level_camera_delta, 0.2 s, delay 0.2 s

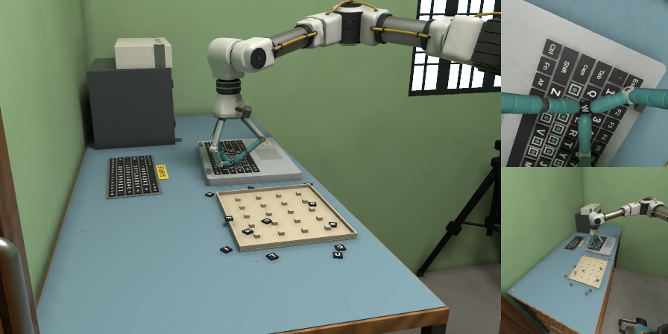R -52 410 1153, 0 100 0, -100 0 -5, 11, tips 0 -13 167, 11 8 168, -9 5 167. Base. Camera 415, 0 33 95, 100 0 0

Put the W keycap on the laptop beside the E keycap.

R500491499500551500491t500504499i496496499m502499499 B500500500
